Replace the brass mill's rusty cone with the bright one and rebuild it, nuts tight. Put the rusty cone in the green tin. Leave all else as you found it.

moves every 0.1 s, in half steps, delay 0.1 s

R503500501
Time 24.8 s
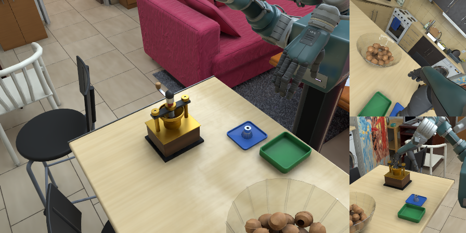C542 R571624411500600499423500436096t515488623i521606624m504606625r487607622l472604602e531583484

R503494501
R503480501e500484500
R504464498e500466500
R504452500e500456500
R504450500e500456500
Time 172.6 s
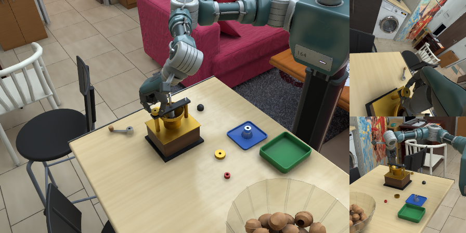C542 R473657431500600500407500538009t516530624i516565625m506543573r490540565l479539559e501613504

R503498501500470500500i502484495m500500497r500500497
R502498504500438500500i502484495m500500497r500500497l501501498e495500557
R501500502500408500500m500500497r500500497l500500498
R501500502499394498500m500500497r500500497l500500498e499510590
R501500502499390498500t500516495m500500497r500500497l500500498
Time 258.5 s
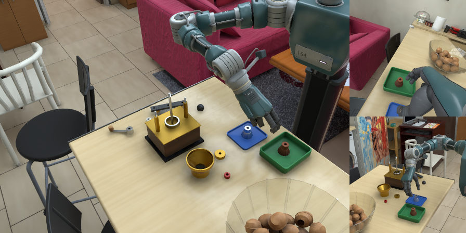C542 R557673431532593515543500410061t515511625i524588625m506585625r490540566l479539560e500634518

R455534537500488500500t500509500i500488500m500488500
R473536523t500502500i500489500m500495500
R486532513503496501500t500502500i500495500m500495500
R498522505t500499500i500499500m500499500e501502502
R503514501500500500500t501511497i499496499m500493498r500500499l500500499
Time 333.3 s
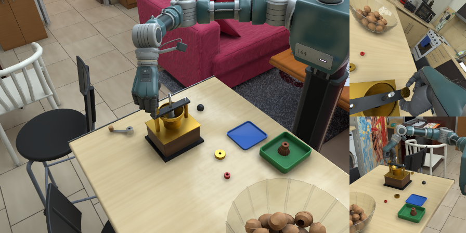C542 R472656431500600501497501400017t515525624i515569625m506544574r490540566l479539559e501624529

R505500498497398499500t500502501m500500501
R506500499498412501500t500498500i500501500r500500501l500500501e496494417
R506502499498434501500t500508498i501492498m500500498r500500498l500501498
Rt501515496i502486496m500500497r500500497l501500497
R503498501500508500500t501516496i502485496m500500497r500500497l501500497
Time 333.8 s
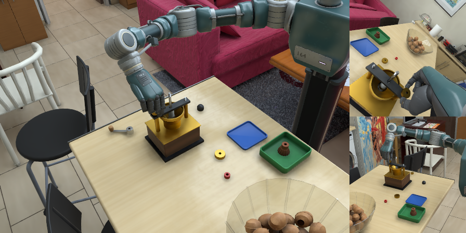C542 R473657431500600500566499425010t516528624i516564624m506543573r490540565l478539559e500625512

R503500501503546501500t501516496m500500497r500500497l501501497
R503500501503578501500m500500497r500500497l501500498
R503500501501594502500m500500497r500500497l500500498
R502500499499598503500i501486496m500500497r500500497l500500498e507486574
R502500499501598502500m500500497l500500498
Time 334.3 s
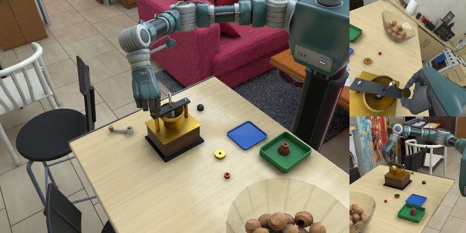C542 R473657431500600500515500401009t514530624i516563625m506544568r490540560l479540555e500626524

R503500501500598500500m500500497r500501497l500501498
R503502501500598500500
R501500502500600500500m500501497l500501498e497496488
R502500499501602502500
R502500499501604502500r500501499l500501499
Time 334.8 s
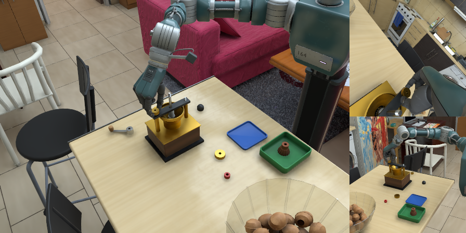C542 R473657431501600500433500426009t515530624i515564625m507544564r490541557l478541552e501622531

R503500501501606502500
R503500501501606502500
R503500501503600501500t501511497i502489497r500501500e499492415
R504500500502576499500t500504499i500496499r499500500
R504500500500548500500t500499500i500501500r500499500
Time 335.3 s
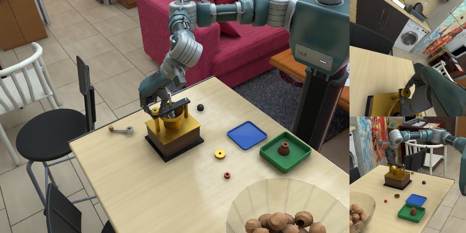C542 R473657431500600500400500508009t515530624i515563625m507545563r490542556l478542551e500620513

R503498501500510500500i500501500r500499500
R503496501502474499500t500498500i500502500
R503496501500438500500t500498500i500502500e498496554
R503496501500412500500t500494500i500505500m500500502r500500502l500499501
R503496501500398500500i500505500m500499506r500500504
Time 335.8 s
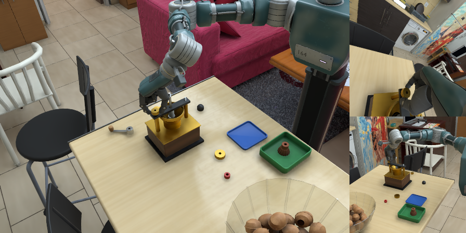C542 R472657431500600500400500491014t515527624i515567625m507545563r490541557l478542551e500620514

R504498498497394499500i500504500m500498507r500499503l501498505
R504498498497394499500m500499507r500499506l500499504e506512563
R502498499497396499500i500501500m500500505l500499503
R502496499497400499500m500501504r500500504l500500502
R502498499497402499500
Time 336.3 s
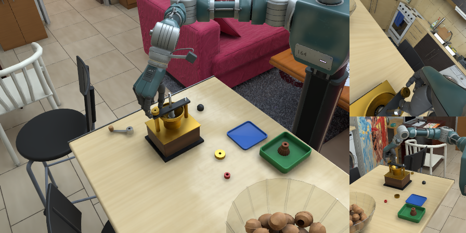C542 R473656431500600501448501415021t515522624i515572625m507543572r490540564l478539556e501622530

R504498498497400499500r500500502l501500502
R504498498497398499500l501500503
R504498498497398499500t500502500i500498500e493506435
R504500498497398499500t501507499i501493499m500500499r500501499l500500501
R505498498498414501500t500505500i500495500m499500500r499500500
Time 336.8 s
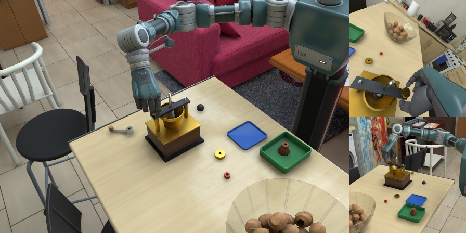C542 R472657431501600501535500406020t515523624i515571625m507544574r490540566l479539559e500626523

R506500499498438501500
R505502502500464500500t499502501i499498501m500500501
Rt500497500i500496500
Rt500497500i500495500
R503498501501500502500t500504499i500496499
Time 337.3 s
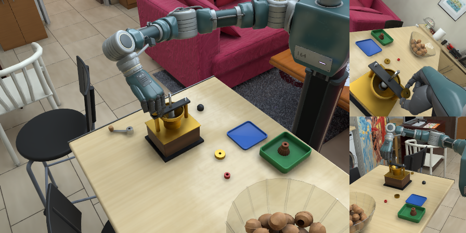C542 R473657431501600500569499428014t515526624i515565626m506543574r490540566l479539559e500625509

Rt500513498i501491497m500500497r500501498l500500498
Rt501519496i502485495r501500497l501500497
R503500501500502500500i503484494m500500497
R504498500500514500500t501516495m500500497r500500497l501501497
R504498500500530500500t501516495i503483494m500500497r500500497
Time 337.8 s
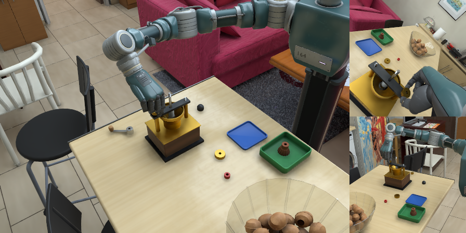C542 R473657431500600500568500427009t515529624i516563625m507544571r491540563l479539557e500625509

R503498501501560502500i502484495m500500497r500500497l500500498
R503498501501586502500t503516495m500500497r500500497l500500498
R503498501500600500500e505496579
R500498500498602501500m500500497r500501497l500501498
R500498500499600503500
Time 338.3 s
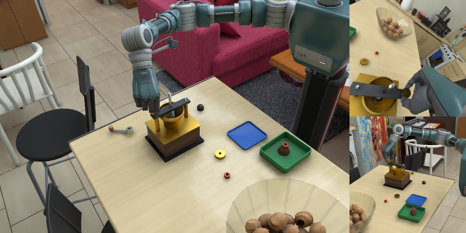C542 R473657431501600501508501400009t514530624i515563625m507544567r490540559l479540553e500626525

R503498501501600502500m500500497l500501498
R503498501500602500500m500501498r499501499
R503498501500604500500
R503498501501606502500
R502498499501608502500r500502499
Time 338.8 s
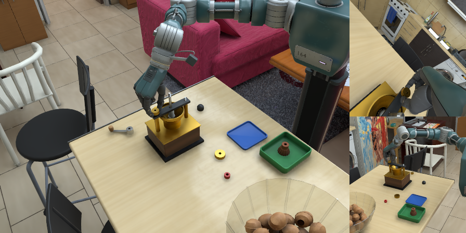C542 R473657431501600500425500433009t515530624i515563625m507545563r490541557l478541551e501622530

R504498498501606502500
R504498498501604502500t502515496e498490411
R504498500503588501500t501507498i501492498r500499500
R504496500502562499500t500501500i500501500
R504496500500524500500t501499500
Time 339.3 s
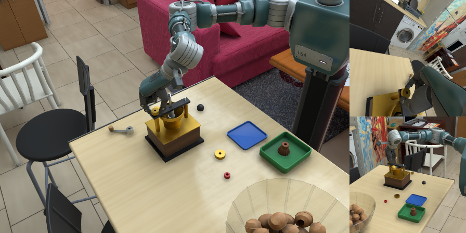C542 R472657431500600500401500515010t515529624i515563625m507545563r490542556l478541551e500620511

R503496501500488500500t501499500i500501500
R503496501500452500500t501498500i500501500
R503496501500420500500t500497500i500503500e499498571
R503498501499402498500t499493500i500507500m500499504r500500503l500499503
R503498501499396498500t499495500m500500506r500499504
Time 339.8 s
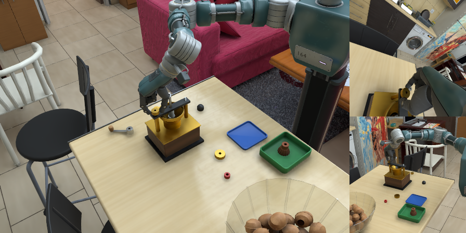C542 R472656431500600500402500480016t515526624i515567626m507545563r490542556l478541551e500620516

R504498498499394498500t500497500i500503500m500500506r500499507l500498506
R504500498498396501500m499500506e505512550
R502498499497398499500m499499505r500500504l500500503
R502498499497400499500r500500502l501500502
R502498499497402499500t500502500i500498500m500500502r500500502l501500502
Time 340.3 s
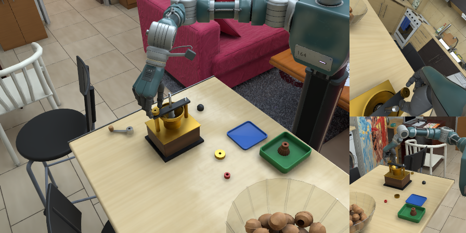C542 R473656431500600501458501409021t515522624i515572626m506543573r490541564l478539557e501623531

R504498498497400499500t501507499i501492499m501500500r500500501l501500501
R504500498497398499500t500503500i500496500m500500501r500500501l500500501
R505500498497398499500t500503500i500495500
R506500499497406499500t499502500i499496500
R504500500498428501500t500503500i500495500e498488426
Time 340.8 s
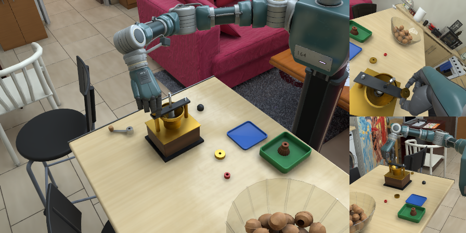C542 R473656431500600500545500411014t515526624i515566626m506543574r490541566l479539559e500627520

R504500500500458500500t500503500
R503500501501496502500i500497499
R503500501501532502500t500508498i501490497m500500498r500500498l501500498
R503500501501568502500t500515496i502485495m500500497r500500497
R503500501501592502500t502516495i503484494m500500497l501500497
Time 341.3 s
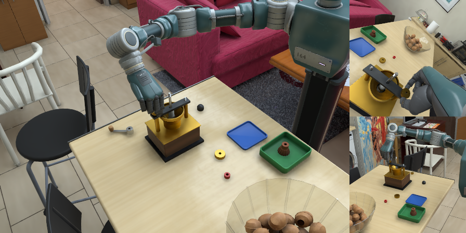C542 R473657431500600500553500415010t515528624i515563625m506543573r490541565l479539558e500626514

R501500502500602500500t503516495i503483494m500500497r500500497
R501500502500602500500m500500497r500500497l501500498
R503498501501600502500t503515496m500500497r500500497l500500498
R503500501501600502500i502483495m500500497r500500497l500500498
R503500501501602502500
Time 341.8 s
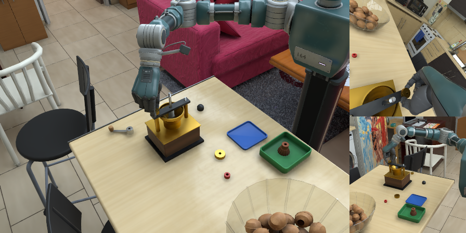C542 R473657431500600501467501405009t514529624i516563625m506543568r490540560l479539555e501625530

R503500501501606502500m500500497r500501497l500501498
R503500501501608502500
R503500501501608502500t503515496i503483494m500500497l500501498
R504498500503606501500m500501498r499501498
R504498500503600501500t502512497i502486496r499501499e499490409
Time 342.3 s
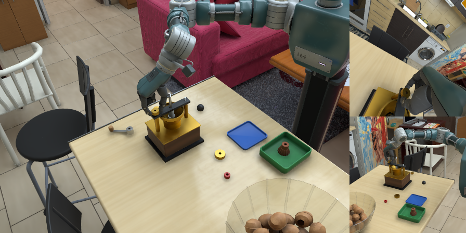C542 R472657431501600499404500472009t515529624i516562625m506544564r490541557l479540552e500622523

R506498499503580503500t500505499i500495499m500500501r500501500
R506498499503552501500t500500499i500501500r501499501l500500501
R504498500502514499500t500499500i500501500
R503496501500478500500t501498500i500501500
R503496501500442500500t501498500i500502500e498496554
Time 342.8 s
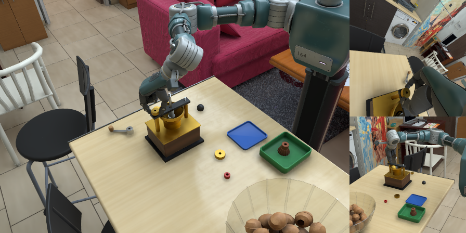C542 R472657431500600500402500518012t514528624i515565626m506544565r491541557l478540552e500620508

R503496501500414500500t500495500i500506500m500500501r500500501l500499501
R503496501500400500500t500494500i500508499m500499505r500499503l500500502
R503498501499394498500i500505499m500500504r499499505l501498503
R504500498497394499500t500498501i500502500m500500506l501499505e506514563
R502498499497396499500m500500505
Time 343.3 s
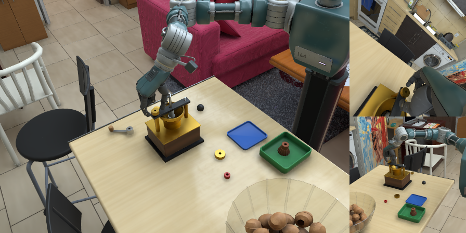C542 R473656431501600501420501441022t515521624i515572625m506543569r490540561l479539555e500622525

R504498498497398499500m500500504r500500502
R502500499497400499500t500502500i500499500r500500503l500500502
R502498499497402499500t500504499i500497499
R504498498497400499500t501510498i501491498m500500499r500501500l500501500
R504498498497398499500t500505500i499495500m500500501r500500501l500500501
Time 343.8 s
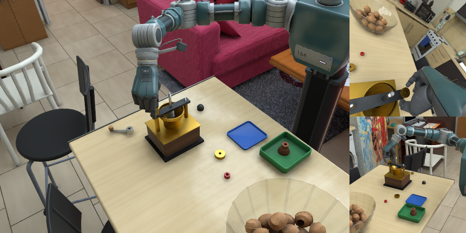C542 R472656431500600501497501400018t515524624i515571625m506543573r490540565l479539559e501626529

R504500498498398501500i500493501r500500501e494498417
R505500498498412501500t500498500i500502500
R506500499498436501500t501508498i501493498m500500499r500500499l500500499
Rt501516496i502487496m500500497r500500497l501500497
R503500501500506500500t501519495i502484496
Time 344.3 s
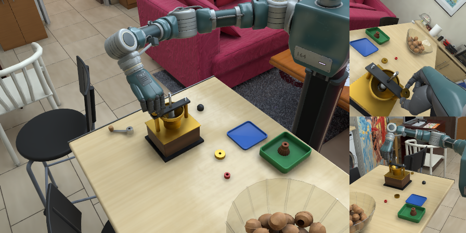C542 R473657431500600499565499424011t516528624i516564624m506543574r490540565l478539559e500626512

R503500501503544501500m500500497r500500497l501501497
R503500501503578501500m500500497r500500497l501501497
R503500501501596502500m500500497
R503500501501600502500t503516495m500500497r500500497l500500498e507488574
R502500499500600500500
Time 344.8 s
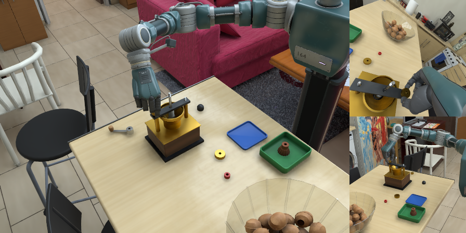C542 R473657431500600501515501401008t514530624i516563625m507543569r490540561l479540555e500627523

R502500499500600500500i502485495m500500497r500501497l500500498
R503500501501600502500
R503500501501602502500m500500497l500501498
R503500501501606502500
R502500499501608502500t504515496m500501498r499501499
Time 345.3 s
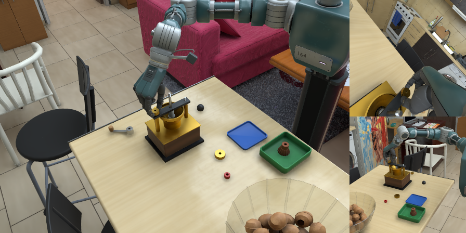C542 R473657431500600500431500428008t514530624i516564625m507543565r490541557l479540552e501623531

R502500499500608500500
R504500500500606500500m500501499r500501499l500501499
R504500500503596501500t502511497i501490497
R504498498503572501500t500503499i500498499l501500500
R504498500500546500500t499499500i500501500m500499501r500499501l500499501
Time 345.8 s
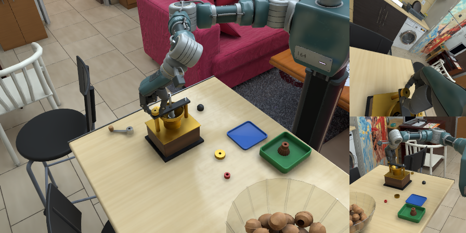C542 R472657431500600500401500510010t515530624i516564625m507545563r490542556l478541551e500621513

R504500500500522500500t500499500i500501500
Rt500498500i500502500
Rt500498500i500502500
Rt500497500i500503500
R503498501500494500500t500496500i500503500m500500501r500500501l501500501
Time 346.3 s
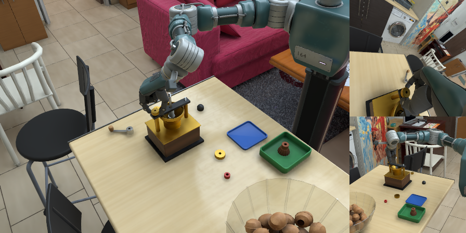C542 R473657431500600500403500525013t514527624i516567625m507544564r490541557l478540552e500621507

R503496501500482500500t501495500i500504500m500500505r500500504
R501496502500462500500i499503500m500500506r500499504l501499505
R502496499500432500500m500500506r500500506e497500563
R503498501499408498500i499501500m500500505
R503498501499396498500m500500504r500501503l500500502
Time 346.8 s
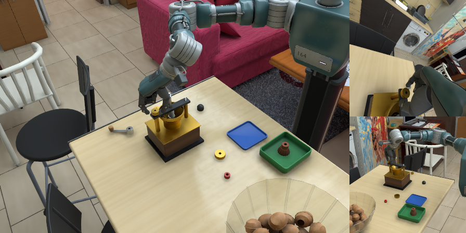C542 R472656431500600500401500488021t515522624i515571625m507543571r490540563l479539557e500621514

R502498499497394499500r500500502l500500502e505512575
R504498498497394499500
R503498501497398499500
R502498499497400499500l500500501
R502498499497402499500t500502500i500499500
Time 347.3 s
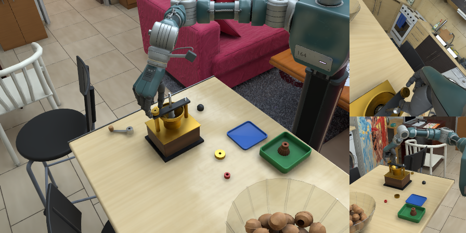C542 R473656431500600501451501413021t515522624i515572625m507543574r490540566l479539559e501624530

R504498498497400499500t500503500i500497500
R504498498497400499500t500501500i500499500e494508452
R504500498498398501500t500504500i500495500
R504500500498398501500
R506500499497418499500t500504500
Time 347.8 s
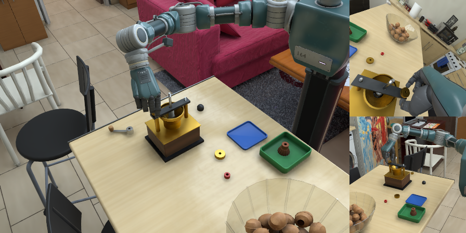C542 R472656431500600500539500408016t515525624i515568625m507543574r490540566l479539560e500627522

R506502499500444500500t500503500i500496500
R504500500501482502500t499503500i500496500
R504500500501518502500t499498500i500496500
R501500502501556502500t500505499i501496499l500500499e499500557
R501500502501584502500t501512497i502490497m500500497r500500497l500500497
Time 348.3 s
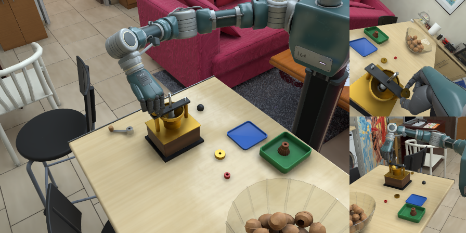C542 R473657431500600500558500418012t515527624i515564625m507543574r490540566l479539560e500627512

R501500502500600500500t502517495i503485495l501500497
R503500501500602500500i502485495m500500497r500500497
R503498501500602500500t502515496i502483494m500500497r500500497l501501498
R503498501501600502500m500500497l501500498
R503498501501600502500m500500497r500500497l500500498
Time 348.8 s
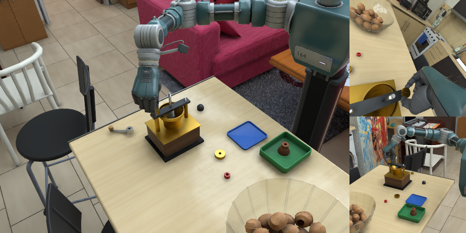C542 R473657431501600500474501404008t514530624i516563625m507543569r491540562l479540556e501625530

R503498501501600502500i502484495m500500497r500500497l500500498
R503498501501602502500e494482463
R503498501501606502500t503514496m500500497r499501498l500501498
R502498499501606502500
R504498498501604502500
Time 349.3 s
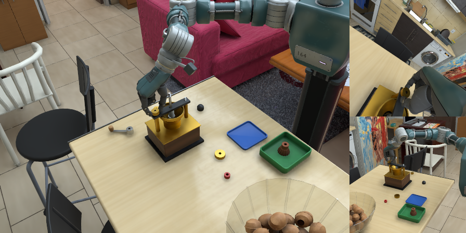C542 R473657431501600500407500463009t515530624i516563625m507544565r490541558l479540553e500621525

R504498500501592502500t501508498i501491497e501488419
R504498500503568501500t500501500i500499500m500500501l500500501
R504496500t500500499i500501500r500500501
R503496501500494500500t500499500i500502500
R503496501500460500500t500499500i500502500
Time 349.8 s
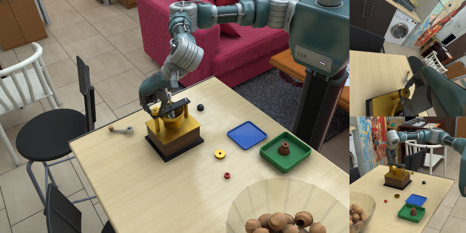C542 R473657431500600500402500520011t515528624i516565626m507543565r490541558l478541553e500619508

R503496501500428500500t500498500i500502500
R502498499499406498500t500494500i500506500m500500503r500500502l500500501
R503498501499396498500m500500506r500498503l500500502e504508583
R504498500497394499500i499504500m499500506r500498503
R504498498497394499500m499500505r500499503l501498503
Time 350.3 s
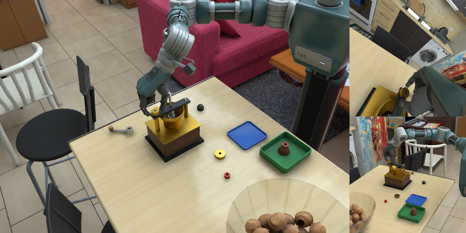C542 R472656431500600501414501449020t515522624i516571625m507543569r490540561l478541555e500621524

R502500499497396499500m500500503l501498503
R502498499497400499500m500500502r500500502l501499503
R504498498497402499500t500501500i500499500m500500502r500501503l500500503
R505498498497400499500t501506499i501494499m500501500r500501502l500500501e495510469
R504498498497398499500t500502500i500497500m500501501r500501502l500500501
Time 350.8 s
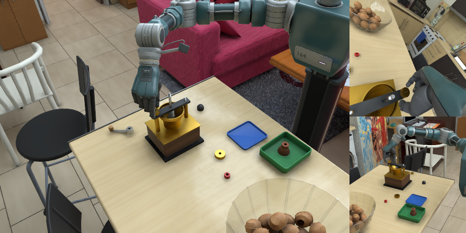C542 R473656431500600501488501401021t515522624i515572625m506543574r490539565l479539559e501625530

R504498498497398499500t500507500i500496500
R505502498497402499500t499502501i499497501m500500501
R506502499498422501500t500503500i500496500
R504502500500450500500t500504500i500495500
R503500501501490502500t500503499i500496499
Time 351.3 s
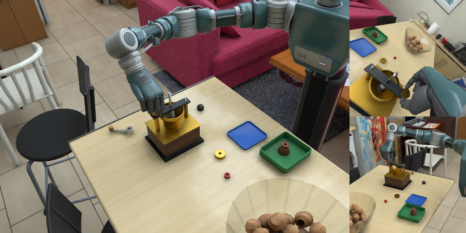C542 R473657431500600500564499423012t515527624i515565626m506544574r490540566l479539560e500627513

R503500501501526502500t501508498i501492498m500500498r500500498l500500499
R503500501501564502500t501514496i502487496m500500497r500500497l501500497e498502560
R501500502501588502500t502517495i503484494m500500497r500500497
R501498502501600502500t502517495i502484494m500500497r500500497l501501497
R503498501500602500500m500500497r500500497e505488561
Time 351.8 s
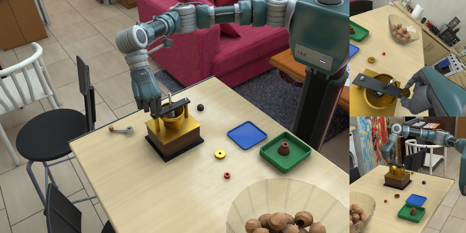C542 R473657431500600501524501403009t514530624i516563625m506544571r490540563l479539557e500627522

R503498501500600500500i502483495m500500497r500500497l500500498
R501498502499598503500m500500497r500500497l500500498
R503498501501602502500
R503500501501606502500i503483494m500500497r500501497l500501498
R502498499501606502500
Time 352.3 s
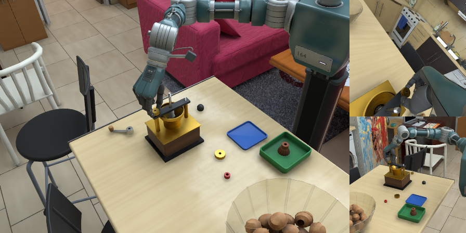C542 R473657431500600500438500422008t515531624i515564625m507544567r490540559l479540554e501623531

R502498499501606502500m500500497l500501498
R503498501500606500500
R503498501500604500500t502514496i502485495r500501499
R503498501503586501500t501506498i501493498
R504498500503560501500t499500500i500501500m500500501r500500501l500500501e503494444
